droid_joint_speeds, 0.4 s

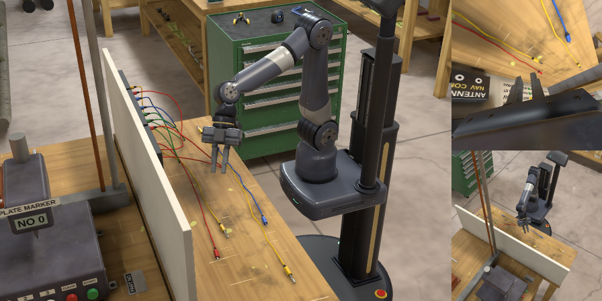R joints -12 12 95 31 52 -60, 479 181 137, 31 48 -82, -84 54 0, 18. Torso joints 426. Base. Camera 890 1478 1051, -27 -80 -53, -94 33 -3

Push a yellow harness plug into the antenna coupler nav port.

[-0.24, 0.50, -0.35, 0.18, 0.14, -0.56, 0.83, 0.000, 0.000, 0.000, 0.000]
